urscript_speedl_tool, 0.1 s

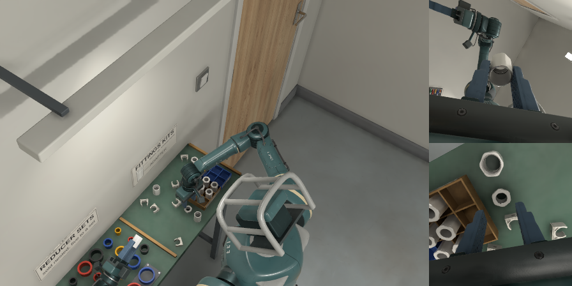R 25 1687 1013, 0 100 1, -69 1 -72, 41. L -168 1565 750, 53 -34 78, -34 -92 -17, 29. Base. Camera 1764, 6 78 62, 100 -8 0

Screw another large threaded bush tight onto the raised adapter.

speedl(in_tool([-0.001, 0.004, 0.034, 0.00, 0.00, 0.00]), a=5) # right
rq_move(160) # right
speedl(in_tool([0.000, 0.000, 0.000, 0.00, 0.00, 0.00]), a=5) # left
rq_move(198) # left
set_base([0.000, 0.000, 0.00])
